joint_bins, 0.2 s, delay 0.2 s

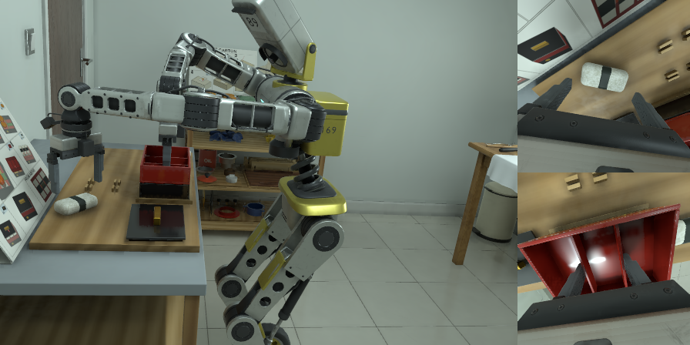R joints 114 -1 -110 88 -64 72 84, 388 72 100, 0 0 -100, -5 -100 0, 65. L joints 97 23 -101 46 -80 89 -23, 604 225 92, 0 0 -100, -72 -69 0, 110. Torso joints 368. Base. Camera 439 1413 537, -22 -92 -32, -98 20 10

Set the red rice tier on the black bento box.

128 128 128 128 128 128 128 127 128 128 128 128 128 128 128 254 128 128 128 128
